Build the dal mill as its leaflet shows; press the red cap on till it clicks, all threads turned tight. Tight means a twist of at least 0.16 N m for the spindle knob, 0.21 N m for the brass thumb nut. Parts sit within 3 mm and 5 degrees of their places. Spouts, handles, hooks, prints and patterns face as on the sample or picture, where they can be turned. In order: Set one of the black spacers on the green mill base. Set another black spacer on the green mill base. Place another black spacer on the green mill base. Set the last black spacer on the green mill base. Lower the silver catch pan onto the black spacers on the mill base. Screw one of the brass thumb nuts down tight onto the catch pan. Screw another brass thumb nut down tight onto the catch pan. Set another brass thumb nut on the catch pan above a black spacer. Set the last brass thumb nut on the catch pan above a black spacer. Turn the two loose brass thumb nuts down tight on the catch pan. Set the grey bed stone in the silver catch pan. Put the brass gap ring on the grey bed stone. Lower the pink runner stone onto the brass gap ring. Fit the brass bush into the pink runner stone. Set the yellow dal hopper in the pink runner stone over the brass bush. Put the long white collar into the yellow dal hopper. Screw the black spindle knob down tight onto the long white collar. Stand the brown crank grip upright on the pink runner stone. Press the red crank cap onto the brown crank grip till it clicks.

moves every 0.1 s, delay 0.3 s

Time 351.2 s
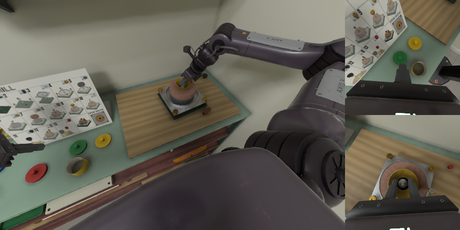C554 R517605382462587532564499577035e602538315 L378607292527587542584500445000e378544190 E473554

hold
R501493499
R501486499
R503476502500504501500
R507470507501508502528
R517472519502510502500
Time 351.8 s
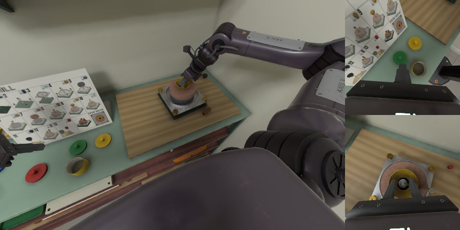C554 R516603382462587533564499577035e602537314 L378608292527587542584500445000e378544189 E473554

R527479531502512502500
R532488538502512502500
R533496540502511501500e496496503
R533499540502511501500e493493505
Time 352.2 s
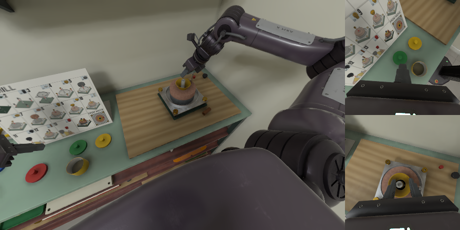C554 R520593387464585538572500570040e603536314 L378608292527587542584500445000e378544190 E473554

R534499540502511501500e493497506
R534503539503511501500e492498507
R533508538503512501500e490500509
R531516536503513501500e489504511
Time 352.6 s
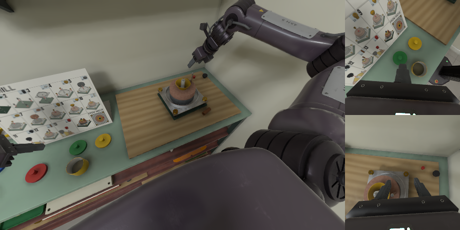C554 R534590405469583546583500556063e602535314 L378607292527587542584500445000e378544189 E473554

R528525533503512501500e488506512
R524533528503512501500e488508512
R521538524503512501500e488510511
R520542521503512501500
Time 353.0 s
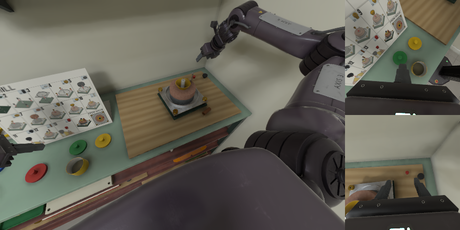C554 R549594422477581553592500540063e598536318 L378607292527587542584500445000e378544189 E473554

R518542519503511500500
R515539516503510500500
R512533514503508500500
R509523509502506500500
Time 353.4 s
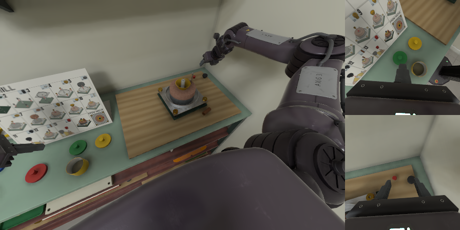C554 R559610434486579560597500523063e594540322 L378607292527587542584500445000e378544189 E473554

R505513504
R502505501501501500500
hold
hold
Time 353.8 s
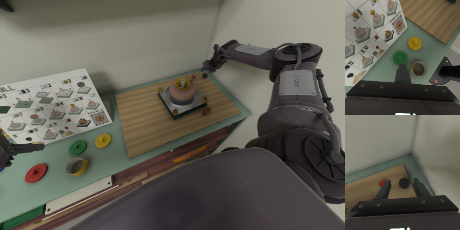C554 R565625441494577564599500510063e588546327 L378607291527587542584500445000e378544189 E473554

hold
hold
hold
hold
R500503498
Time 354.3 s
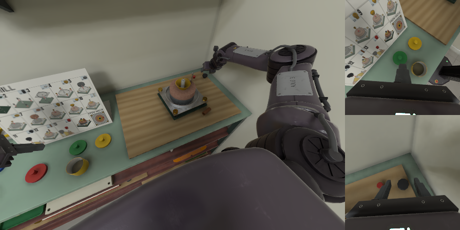C554 R566626441494576564600500509063e587547327 L378607292527587542584500445000e378544189 E473554

R500509498
R500515499
R500519499500501501500
R500517499
R501511499500500500500
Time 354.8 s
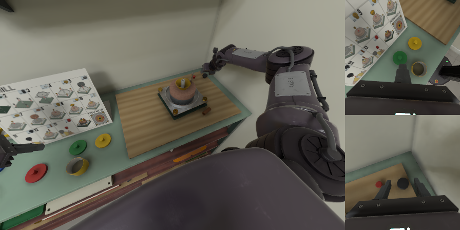C554 R566631441494576564600500509063e586549328 L378607292527587542584500445000e378544189 E473554

hold
R500500498
R500499498500500500460
R500499499500500500460
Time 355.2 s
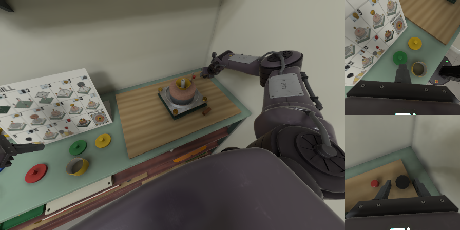C554 R566636441494577564600500509063e584552329 L378607291527587542584500445000e378544189 E473554

R500498499500500500460
hold
R501499499501500500460
R501499499501500500460
R500499498500500500490
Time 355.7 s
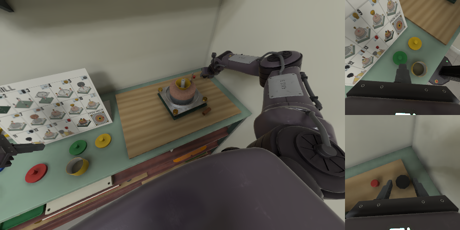C554 R566636441494577564600500509049e584552329 L378607292527587542584500445000e378544189 E473554

R500499498500500500490
R500499499500500500490
R500499499
hold
hold
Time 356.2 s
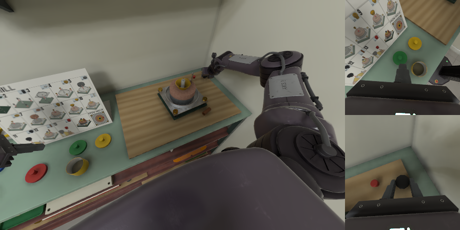C554 R566636441494576564600500509038e585552329 L378607292527587542584500445000e378544189 E473554

hold
R500492498
R499484498500499500500
R497470495500498500500
R494459490500497500500
R490453485500497500500
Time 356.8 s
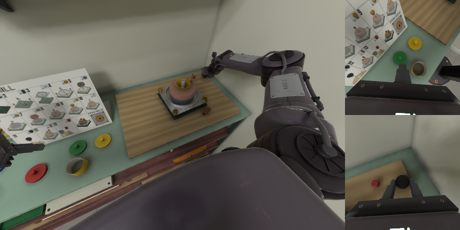C554 R566634441494576564600500509038e585551328 L378607291527587542584500445000e378544189 E473554

R487451482500497500500
R485450480500497500500
R484451479499497500500
R482452478499496500500
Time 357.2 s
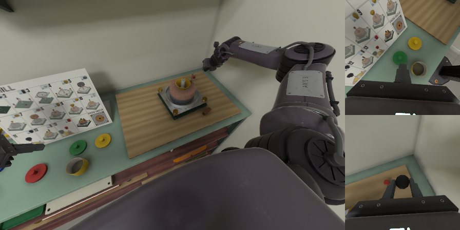C554 R561614436491576564599500514038e594543322 L378607291527587542584500445000e378544189 E473554

R480455475500496500500
R477461470500496500500
R473469465500496500500
R469480460499496500500
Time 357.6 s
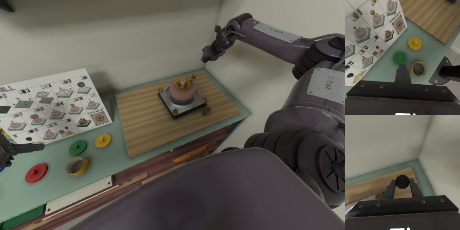C554 R553593426487576563598500519038e600538317 L378607292527587542584500445000e378544189 E473554

R467489457499496500500
R466496457500497500500
R466499456500497500500e500496499
R466501455499497500500e497495502
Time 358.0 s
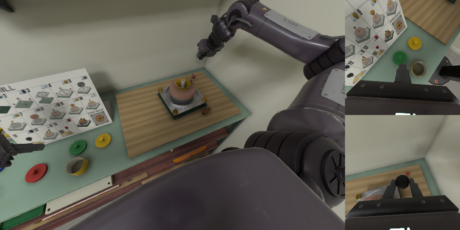C554 R542583412484576563597500525038e602538314 L378607292527587542584500445000e378544190 E473554

R467503457499497500500e495494504
R470511461499496500500e494496505
R475516468500496500500e496498504
R486517481500497501500
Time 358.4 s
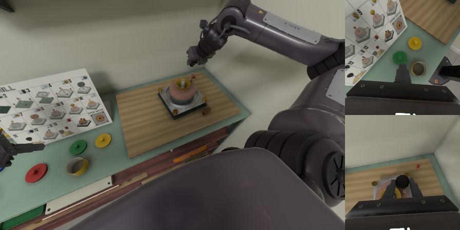C554 R526583393481576562596500529038e603537313 L378607292527587542584500445000e378544190 E473554

R495514493500498501500
R500509498
hold
hold
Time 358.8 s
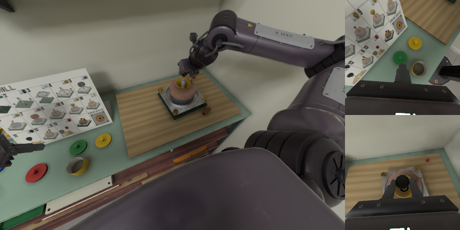C554 R517590382478576561594500534038e602537315 L378608292527587542584500445000e378544190 E473554

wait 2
R501499499
hold
R502499499
hold
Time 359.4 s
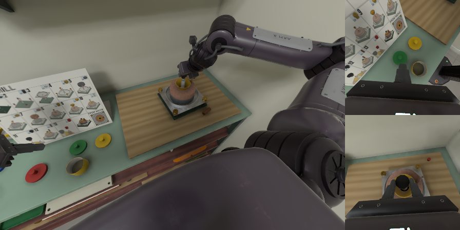C554 R517591382478576561594500534038e602537314 L378607292527587542584500445000e378544190 E473554

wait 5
R500502500
R500504500
R501504500
R501503499
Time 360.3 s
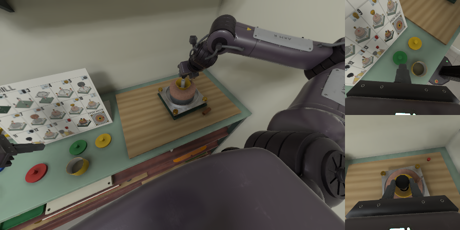C554 R517591382478576561594500534038e603538314 L378607292527587542584500445000e378544190 E473554

R501503499
R501503499
R501503499
R500503499
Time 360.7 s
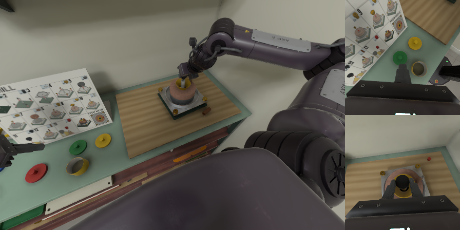C554 R517593382478576561594500534038e603538314 L378607292527587542584500445000e378544190 E473554

hold
hold
hold
hold
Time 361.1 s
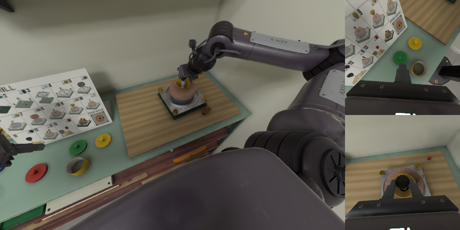C554 R517595382478576561594500534038e603539315 L378607292527587542584500445000e378544190 E473554

R501499499500500500514
hold
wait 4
R501500500498500499500
R500500500495500498500
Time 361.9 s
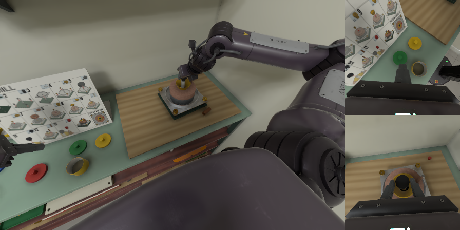C554 R517595382478576561594500534050e603538315 L378607292527587542584500445000e378544190 E473554

R500500499491500497500
R500500499486500495500
R500500499483500494500
R501501499483500493500e473482515
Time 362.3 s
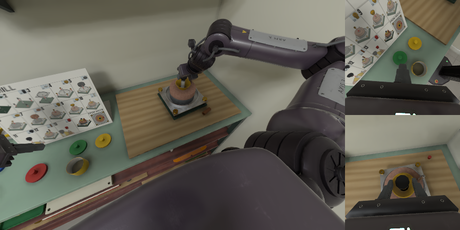C554 R517595382479579558594500534052e601537316 L378607292527587542584500445000e378544190 E473554

R501501498483500493500e469477513
R501501498483500494500e466474511
R501500499483500494500e463475510
R501500499483500494500e458476509
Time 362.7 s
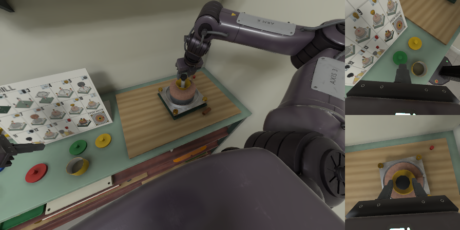C554 R517596382486592537594500534052e592531322 L378608292527587542584500445000e378544190 E473554

R501501499485500494500e459482508
R501500499489500495500
R501500499494500498500e478495504
hold
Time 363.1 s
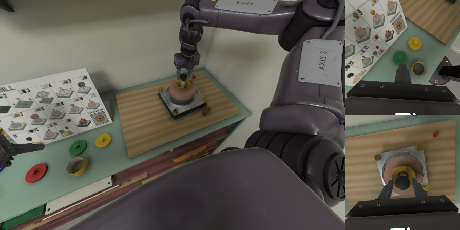C554 R517596382495599511594500534052e576520326 L378607292527587542584500445000e378544189 E473554

R502499499500500500500
hold
hold
hold
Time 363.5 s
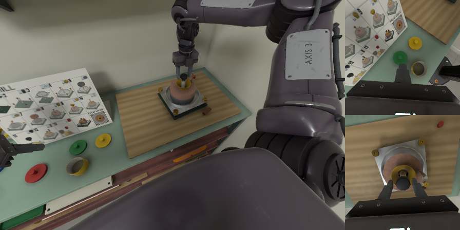C554 R517596382500600500594500534052e568516327 L378607291527587542584500445000e378544189 E473554

hold
R501500499
hold
hold
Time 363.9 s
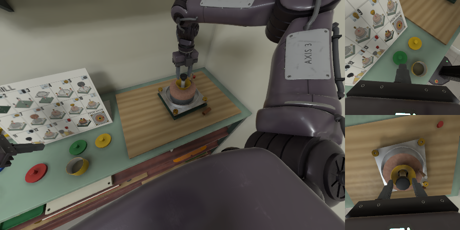C554 R517596382500600500594500534052e567516327 L378607292527587542584500445000e378544189 E473554

hold
R501500499500494500497
R501500499500486500500
R501499499500474500500
R501499499500462500500
R501499499500457500500
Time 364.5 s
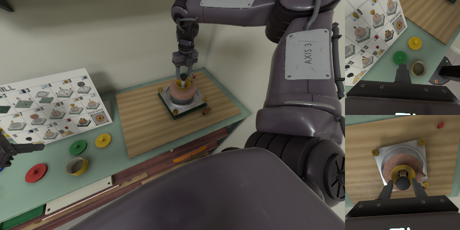C554 R517596382500600500593500538052e567516327 L378607292527587542584500445000e378544189 E473554

R502500499500457500500e493491497
R501500499500456500500
R501499499500456500500
R501499499500456501500
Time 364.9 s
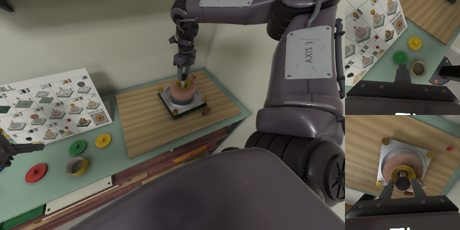C554 R517596382500600500555500584049e566513326 L378607292527587542584500445000e378544189 E473554

R501499499500458501481e497501501
R501500499500469500500
R502500500500483500500
R501499499500497500500
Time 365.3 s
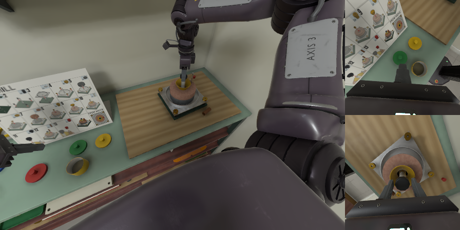C554 R517596382500600500490500599049e565511325 L378608292527587542584500445000e378544189 E473554

R501499500500511500500
R501499500500529500500
R501499500501544500500
R501499500500550500500
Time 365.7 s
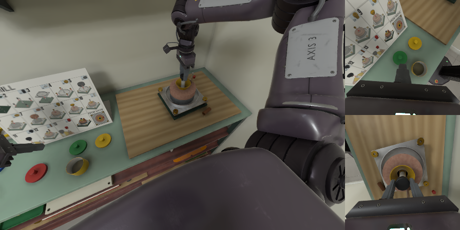C554 R517596382500600500469500595039e565511325 L378607292527587542584500445000e378544189 E473554

R501499500500551500500
R501499499501551500500
R501499499501550500500e499505503
R501499499500550500500e496499501
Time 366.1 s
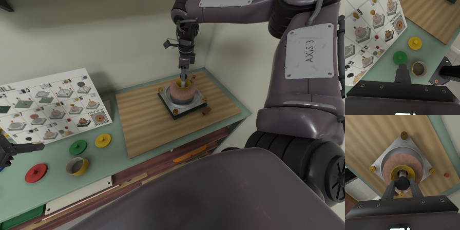C554 R517596382500600500536500593038e567515327 L378607292527587542584500445000e378544189 E473554

R500499499500550500500
R500499499500550500500e496501502
R500499499500550500500e495499501
R500499499500551500500
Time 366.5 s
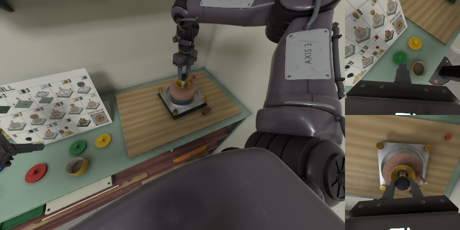C554 R517597382500600500587500549038e567516327 L378607291527587542584500445000e378544189 E473554

R500499499500551500500e495500501
R500499499500550500500
R499499499500550500500e494498501
R499499499500550500500
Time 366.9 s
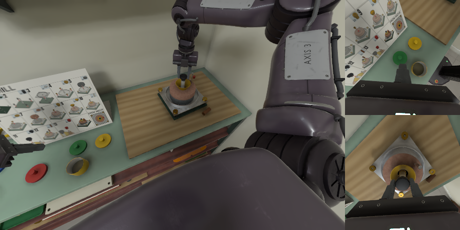C554 R517597382500600500597500474038e568517328 L378608292527587542584500445000e378544189 E473554

R499499499500550500500e494499501
R499499499500551500500
R499499499500551500500e495501502
R499499499500550501500e495498501
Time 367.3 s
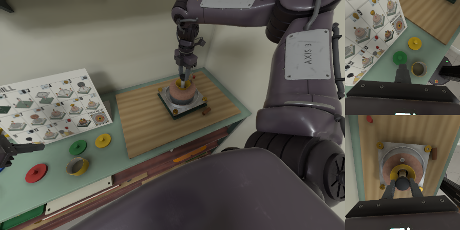C554 R517597382500600500551500414038e567517328 L378607292527587542584500445000e378544190 E473554

R499499500500550501500
R498499500500550501500e495500501
R499499500500551501500
R499499500500551501500e496499501
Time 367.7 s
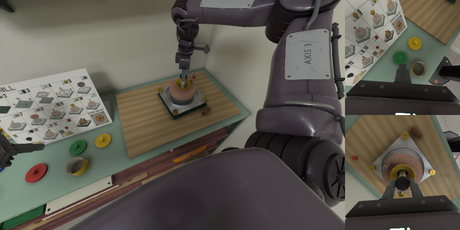C554 R517597382500600500476500403038e567516327 L378607292527587542584500445000e378544190 E473554

R499499501500550501500
R499499501501550501500e498503502
R499499501501548501511
R499499501501535501500
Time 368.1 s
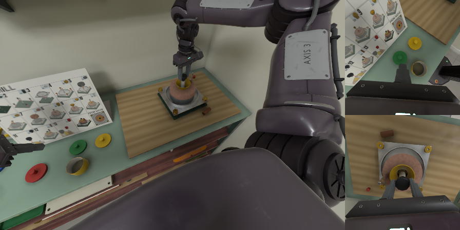C554 R517597382501600500410500456038e567517328 L378607292527587542584500445000e378544190 E473554

R500499501501520501500
R500499501500508500500
R500499501500502500500
hold
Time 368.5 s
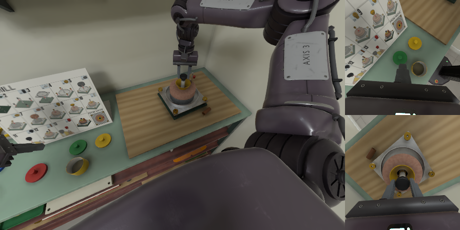C554 R517597382500600500401500512038e567518328 L378607292527587542584500445000e378544190 E473554

hold
hold
hold
R501500499
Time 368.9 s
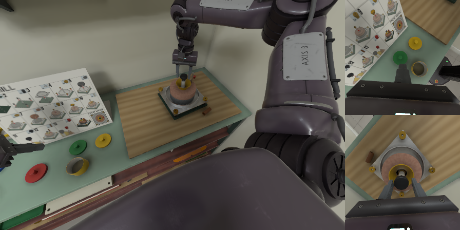C554 R517597382500600499402501520049e568519328 L378607292527587542584500445000e378544189 E473554

hold
hold
hold
hold
